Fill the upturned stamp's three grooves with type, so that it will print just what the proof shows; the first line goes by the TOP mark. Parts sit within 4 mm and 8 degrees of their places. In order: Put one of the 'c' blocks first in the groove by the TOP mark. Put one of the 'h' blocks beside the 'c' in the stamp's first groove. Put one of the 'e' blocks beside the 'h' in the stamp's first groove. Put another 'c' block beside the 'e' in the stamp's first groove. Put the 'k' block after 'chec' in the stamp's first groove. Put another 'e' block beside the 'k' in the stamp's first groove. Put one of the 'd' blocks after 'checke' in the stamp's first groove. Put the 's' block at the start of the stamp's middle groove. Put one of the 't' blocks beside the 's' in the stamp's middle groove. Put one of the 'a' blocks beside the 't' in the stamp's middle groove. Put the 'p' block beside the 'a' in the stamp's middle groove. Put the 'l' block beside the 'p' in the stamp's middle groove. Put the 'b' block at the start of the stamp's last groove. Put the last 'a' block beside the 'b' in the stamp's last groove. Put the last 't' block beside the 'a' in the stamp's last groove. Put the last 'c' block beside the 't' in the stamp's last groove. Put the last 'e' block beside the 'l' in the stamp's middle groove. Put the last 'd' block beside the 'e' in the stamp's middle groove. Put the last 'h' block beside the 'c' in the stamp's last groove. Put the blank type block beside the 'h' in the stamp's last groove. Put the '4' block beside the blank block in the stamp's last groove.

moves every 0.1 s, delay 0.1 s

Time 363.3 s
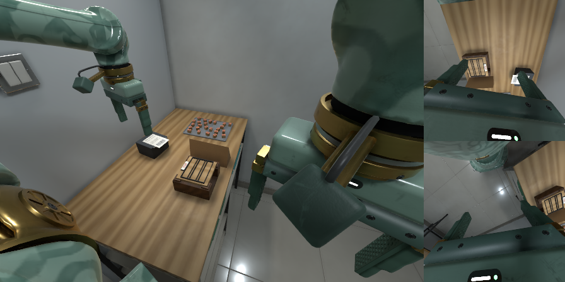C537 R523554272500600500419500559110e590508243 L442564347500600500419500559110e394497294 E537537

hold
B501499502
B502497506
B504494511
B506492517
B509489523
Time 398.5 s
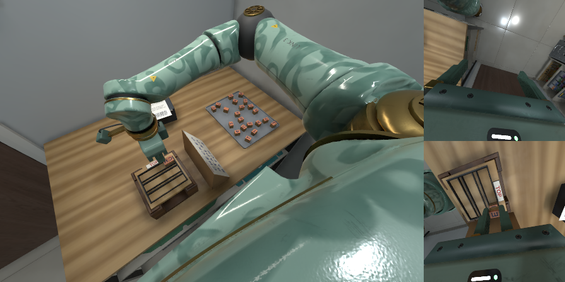C556 R457610305501600500445500583021e519541342 L367557204500600500424500435110e408490146 E460556

R497509496
hold
hold
R501500500
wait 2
R501501500
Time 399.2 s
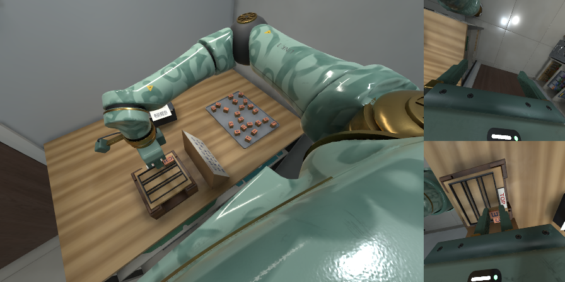C556 R455613303500600500442500581021e516543341 L367557204500600500424500435110e408490145 E460556

R501504500
R501507500
R502508500
R502508501
R502508501
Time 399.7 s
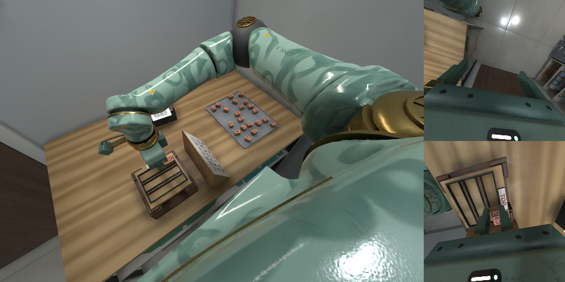C556 R456616303500600500442500581021e517545341 L367557204500600500424500435110e408490145 E460556

R502509501
R501510500
R501511500
R501512500
R502511500
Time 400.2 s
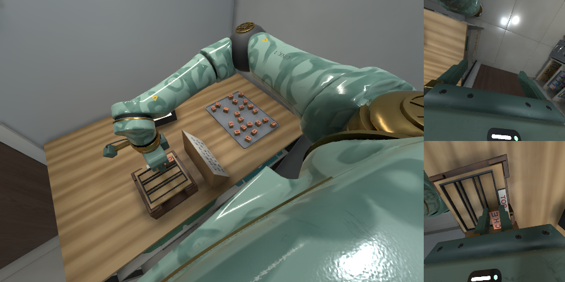C556 R456620304500600500442500581021e516547341 L367557204499600500424500435110e408490146 E460556

hold
R502512500500500499500
hold
hold
R501505500
R501500499500500499510
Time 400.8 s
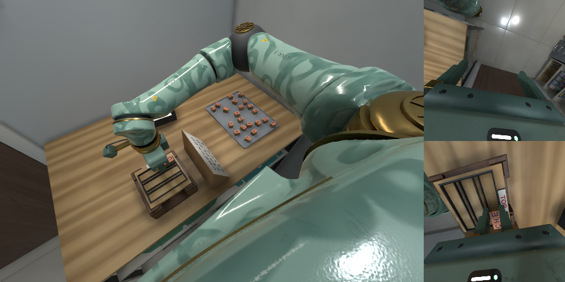C556 R456620304499600500442499581021e516547341 L367557204500600500424500435110e407490146 E460556

R501499499500500499505
hold
hold
hold
hold
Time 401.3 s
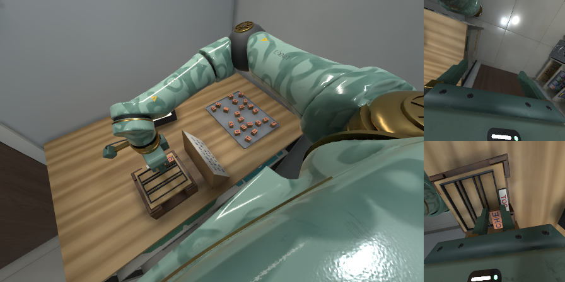C556 R456620303500600500442500581026e516547341 L367557204500600500424500435110e408490145 E460556

R500493500
R501487501
R504482504500503500500
R510481510499507500505
R523482522500514500500
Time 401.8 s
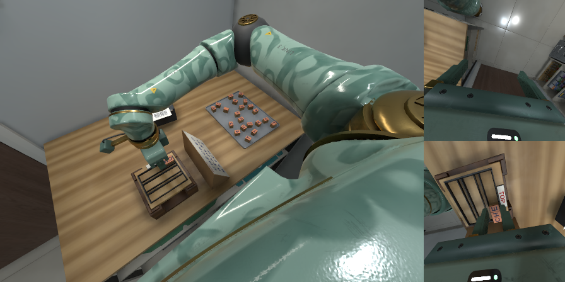C556 R457614305500600500444500583027e517544341 L367557204500600500424500435110e408490145 E460556

R535485534500522500500
R543490541500527500500
R546496544500529500500
R546500545500529500500
R545501544500528499500
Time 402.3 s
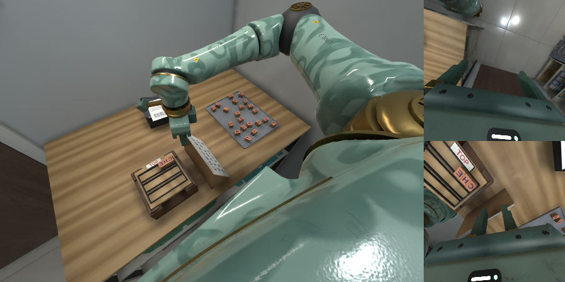C556 R477609324499600500484500599031e542541346 L367557204500600500424500435110e408490145 E460556

R546505544500529499500
R546509545500529499500
R547512546500529500500
R547513545501529500500
R546514545501529499500
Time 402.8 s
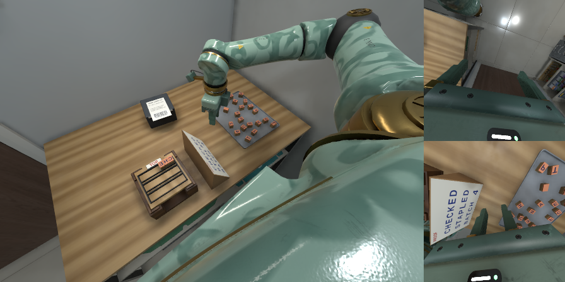C556 R501613348499600499537501593031e570542342 L367557204500600500424500435110e408490145 E460556

R545514545501529499500
R546515546501529499500
R546515545501529500500
R545515545501529500500
R544515544500528500500
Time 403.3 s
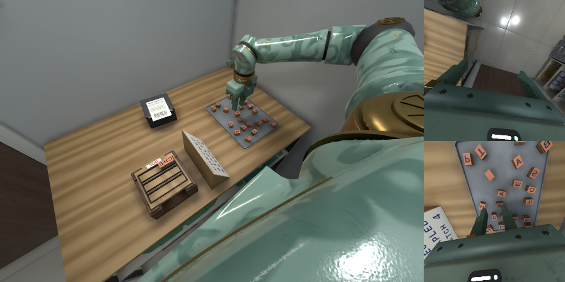C556 R525621372500600500579500561031e583543336 L367557204500600500424500435110e408490145 E460556

R539516538500524500500
R531517531501520500500
R519518520501513499500
R509518510501506499500
R502512503
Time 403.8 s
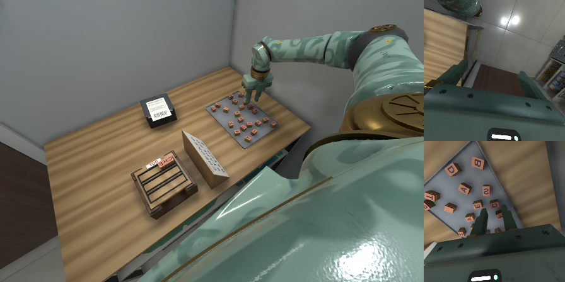C556 R541630388500600499596500530031e583546335 L367557204500600500424500435110e408490145 E460556

R500505501501500500500
hold
hold
hold
hold
R498501499
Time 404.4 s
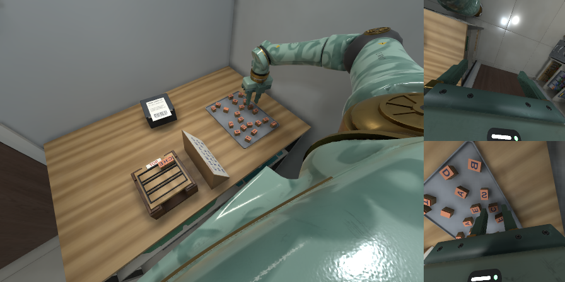C556 R541632389500600500596500529031e582548336 L367557204500600500424500435110e408490145 E460556

R497503499500501500500
R498506499e495499503
R500507500
R500507500
R500509499
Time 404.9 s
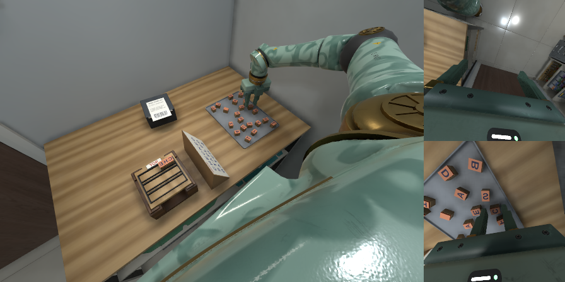C556 R540635389500600500596500528031e580548337 L366557204500600500424500435110e408490145 E460556

R500507500
R500504500
hold
hold
R500500500500500500469
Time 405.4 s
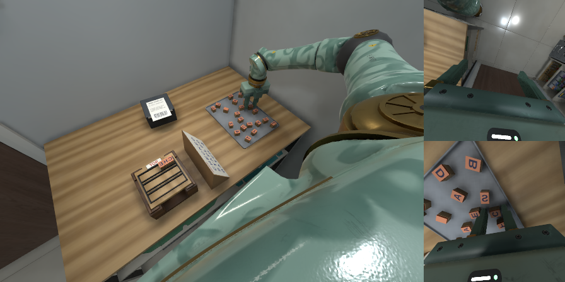C556 R540638389500600500596500528031e579549337 L367557204500600500424500435110e407490145 E460556

hold
hold
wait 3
R501492500
R500484499
R496477495500497500500
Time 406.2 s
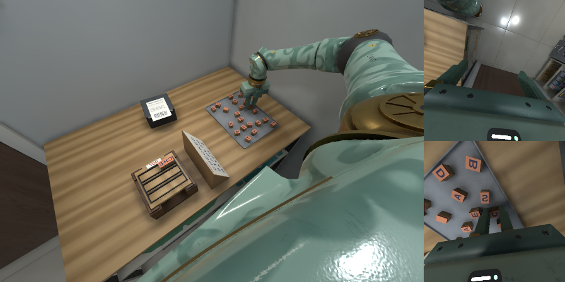C556 R540637389500600500596500528021e580549337 L367557204500600500424500435110e408490145 E460556

R490474490500494500500
R479474479500487500500
R467477468499480500500
R460479461499476500500
R457480458499474500500
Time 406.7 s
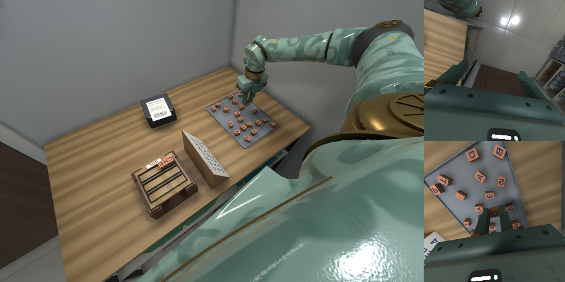C556 R532624380500600501589499545021e584544335 L366557204500600500424500435110e407490145 E460556

R457482458499474500500
R457483458499474500500
R457484458499474500500
R456483457499473501500e476495512
R457484457499473501500e471494513
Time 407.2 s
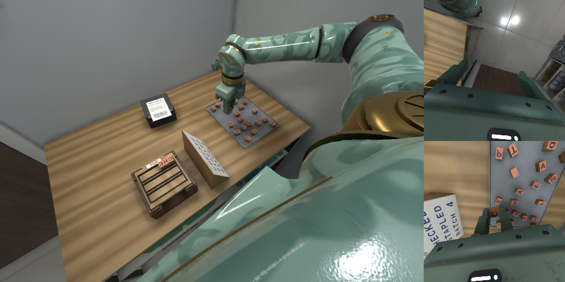C556 R510615359501600500559499581021e578543338 L366557204500600500424500435110e407490145 E460556

R458485457499473500500
R458486458500474500500
R457488458500474500500
R457492458499474500500
R458497458499474500500
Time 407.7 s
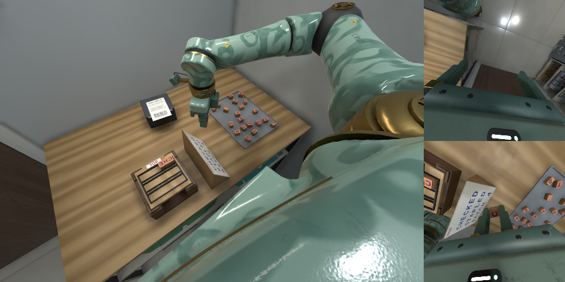C556 R487607336500600501514499599021e559540345 L367557204499600500424500435110e408490145 E460556

R458500458499474501500
R458501458500474501500
R458503459500474501500
R459506460500475501500
R465509465499478500500
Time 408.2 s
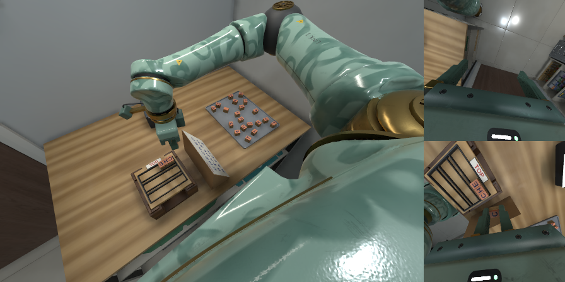C556 R465607314500600501466500594021e530540345 L367557204499600500424500435110e408490145 E460556

R471510472499482500500
R481511482500489501500
R491512491500495501500
R497509497500498501500
hold
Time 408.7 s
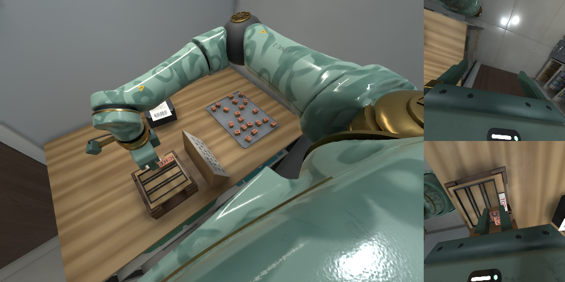C556 R452612301500600500442500582021e513543340 L367557204500600500424500435110e408490146 E460556

hold
R501500500
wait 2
R501501500
R501503500
R501506500
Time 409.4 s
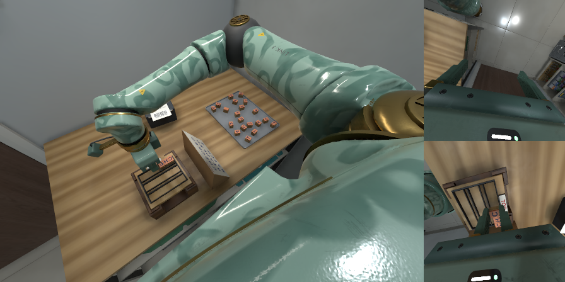C556 R452614301500600500442500581021e513544339 L367557204500600500424500435110e408490145 E460556

R501508500
R502509501
R502508501
R502508501
R502509500
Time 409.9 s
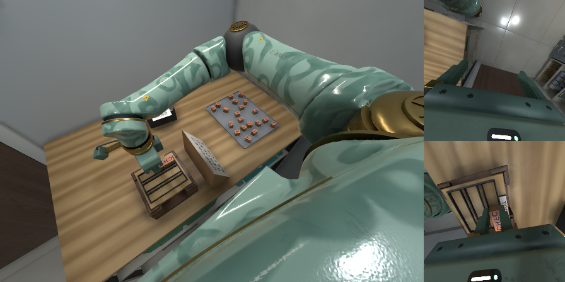C556 R453618301500600500442500581021e513546339 L367557204500600500424500435110e408490145 E460556

R502511500
R502513500
R502512500
hold
hold
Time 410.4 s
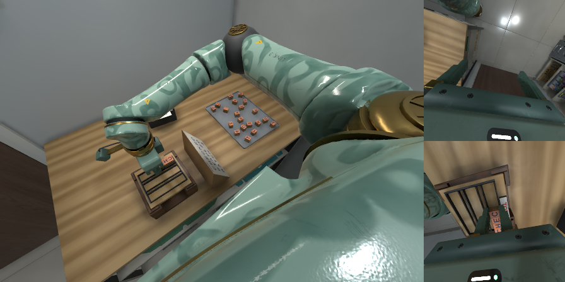C556 R452620301499600501442499581021e513548340 L367557204499600500424500435110e407490146 E460556

R501506500
R501501500499500499510
R501500500499500499505
hold
R500498499
hold
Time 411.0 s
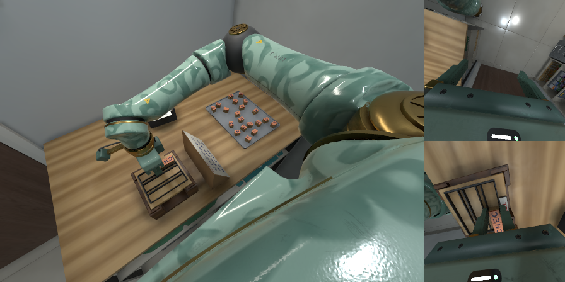C556 R453620301500600500442500581026e513547339 L367557204500600500424500435110e408490145 E460556

R500499500
hold
hold
hold
R500493500
R501487500
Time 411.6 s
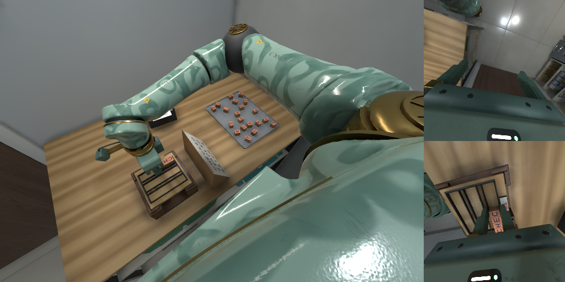C556 R453619301500600500442500581026e513547339 L367557204500600500424500435110e408490145 E460556

R505482503
R512481507500500500505
R526482516
R539485524
R547491530500499500500
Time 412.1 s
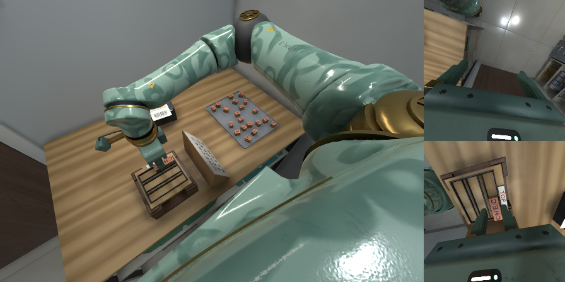C556 R458611305500600500442500581031e520542342 L367557204500600500424500435110e408490145 E460556

R550496531
R551500532
R551500532
R551500532
R551501532
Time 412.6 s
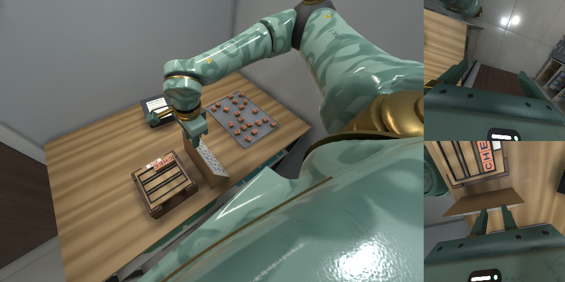C556 R484609321499600500441500581031e551538346 L367557204500600500424500435110e408490145 E460556

R551506533
R551511533
R551515532
R551516532
R551517533
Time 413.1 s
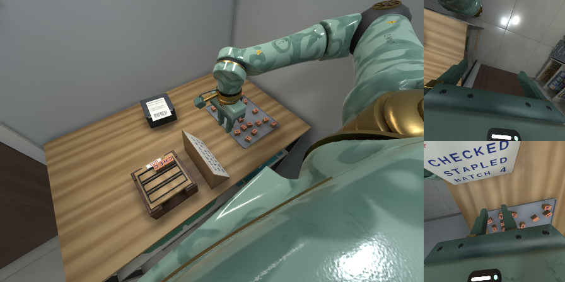C556 R510612339500600500441500581031e581538337 L367557204500600500424500435110e408490145 E460556

R551517533501499500500
R550517532
R549518531
R543519527
R534519522
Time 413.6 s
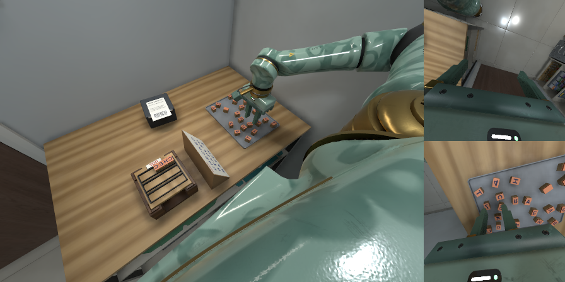C556 R537622356499600500440500580031e597540325 L367557204500600500424500435110e408490145 E460556

R522520514
R511520507
R504513503
R501505501
hold
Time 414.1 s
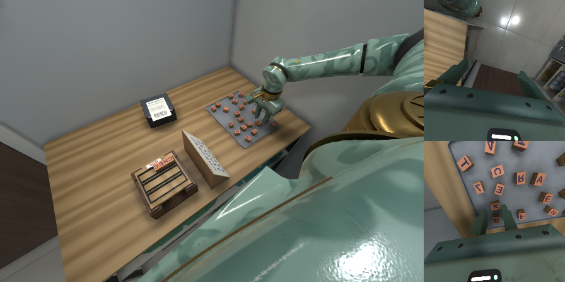C556 R547632363500600500440500580031e598541324 L367557204500600500424500435110e408490145 E460556

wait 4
R500499499
hold
R500499500
hold
hold
R500502502
R501504504
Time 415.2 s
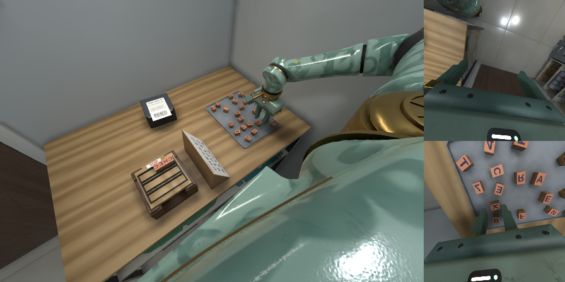C556 R547632363500600500440500580031e598541324 L367557204500600500424500435110e408490145 E460556

R501506503500499500500
R500508501
R500508499
R501508499
R500506500
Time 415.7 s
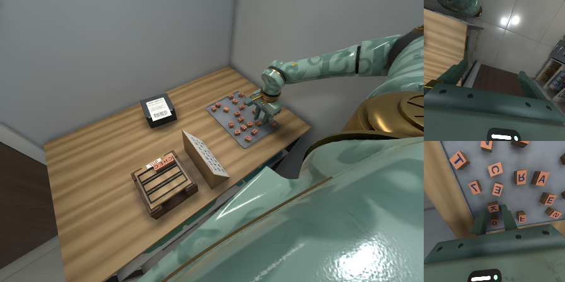C556 R547635364500600500439500580031e596542326 L367557204500600500424500435110e408490145 E460556

R500504500
R500502500
hold
hold
R500500500500500500469
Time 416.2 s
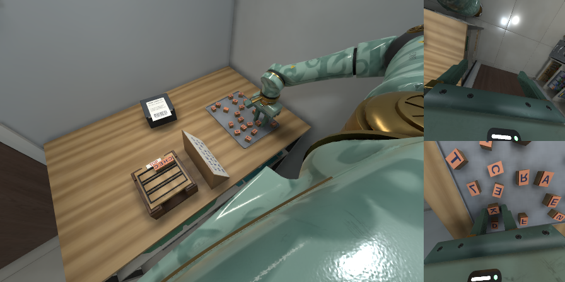C556 R547637364500600500439500580031e596542327 L367557204500600500424500435110e408490145 E460556

hold
hold
hold
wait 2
R500492499
R499484499500501500500
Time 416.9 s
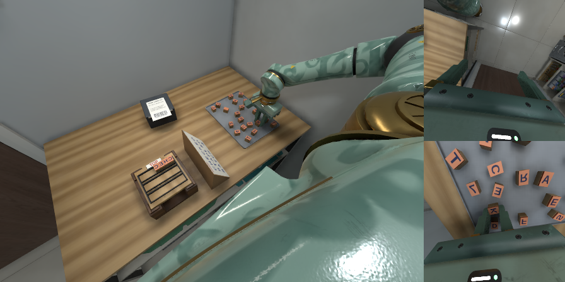C556 R547637364500600500439500580021e596542327 L367557204500600500424500435110e408490145 E460556

R495476497500504500500
R490473493500510500500
R476473484500522500500
R464475476499533500500
R457476472499539499500
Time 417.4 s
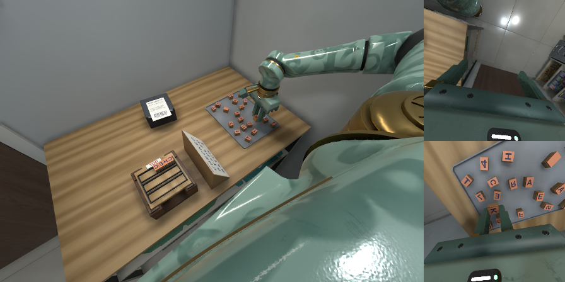C556 R540624359500600500459499591021e598540324 L367557204500600500424500435110e408490145 E460556

R453477470499542500500e481495518
R452478469500544500500
R453479469500545500500
R454481468499544500500
R453482469499544500500
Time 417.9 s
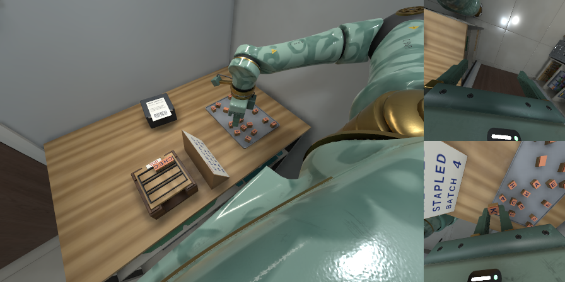C556 R516613343501600500535499594021e587539333 L367557204500600500424500435110e408490146 E460556

R453483469500544500500
R453485469500544501500
R453491469500544501500e448503516
R453496469500544500500e446506514
R454500470500544500500e444511509
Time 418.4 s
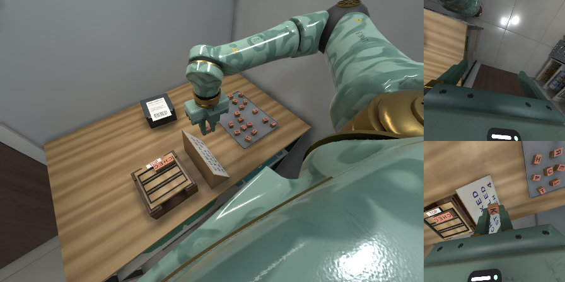C556 R491606326500600500591499540021e563539344 L367557204499600500424500435110e408490145 E460556

R453500470500545501500e444514504
R452500469500545501500
R453500469500544501500
R454503470500543501500
R455507470500543501500
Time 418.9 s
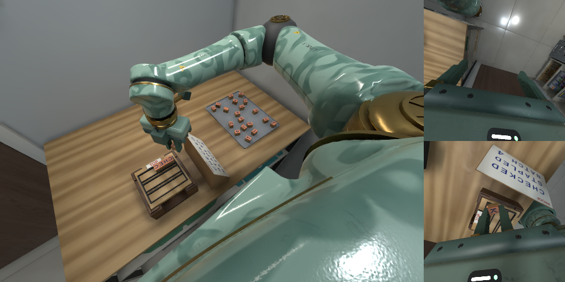C556 R466606310500600500593500462021e533546345 L367557204499600500424500435110e408490145 E460556

R460509474500538500500
R468511479500530500500
R480512487500519501500
R490513494500510501500
R497509499500504501500
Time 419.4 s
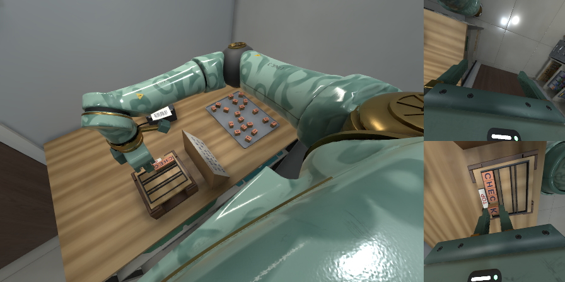C556 R450611299501600500560500420021e512555337 L367557204500600500424500435110e408490146 E460556

R500504500
R501501500
hold
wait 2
R499500499
R499501498
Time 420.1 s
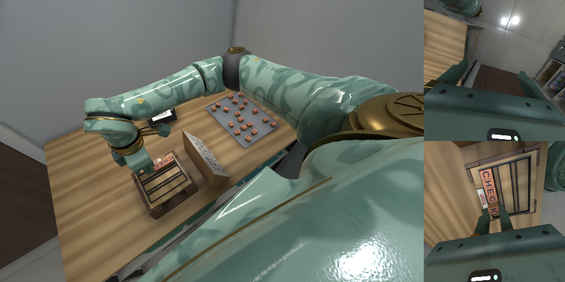C556 R449613298500600500559500419021e512557336 L367557204500600500424500435110e408490145 E460556

R499502498
R500503499
R501506500
R502508501
R502509501
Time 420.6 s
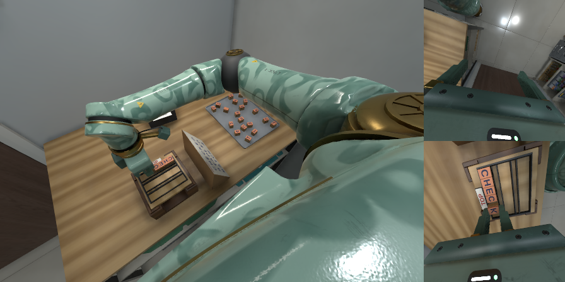C556 R449616298500600500559500419021e511558336 L367557204500600500424500435110e408490145 E460556

R502508501
R502508501
R501509500
R501511500
R501513500
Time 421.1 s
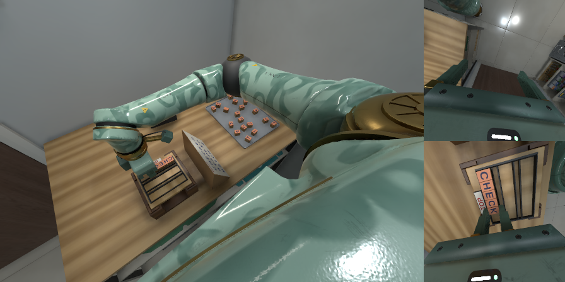C556 R449620298500600500559500419021e512561336 L367557204500600500424500435110e408490146 E460556

R501513500
hold
hold
R501506500
R500501500500500499510
R500499500500500499505
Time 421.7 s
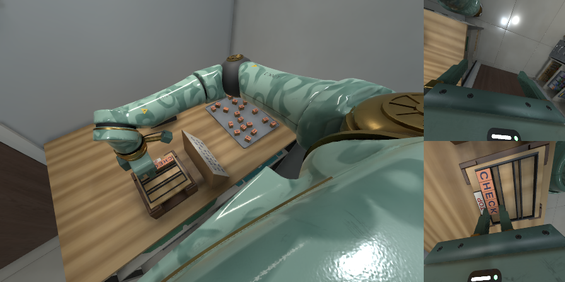C556 R449620299500600500559500419021e512561336 L367557204500600500424500435110e407490146 E460556

hold
hold
hold
hold
hold
hold
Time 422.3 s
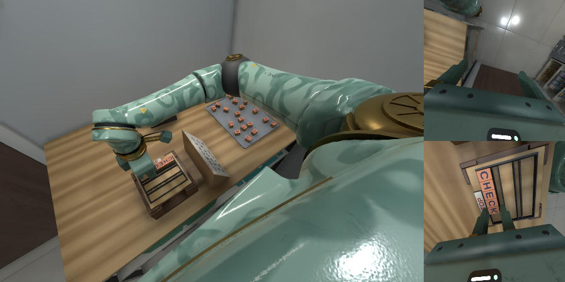C556 R449619298501600500559500419026e512561335 L367557204500600500424500435110e408490145 E460556

R501493500
R501487501
R504484504500498501500
R510484510500496500505
R522485523500491500500
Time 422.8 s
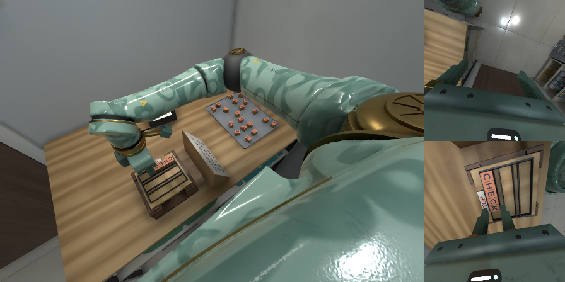C556 R450614300500600500560500420026e513558336 L367557204500600500424500435110e408490145 E460556

R533487536500486500500
R541490544500482500500
R544491547500481500500
R545495547500481499500
R544498547500481499500
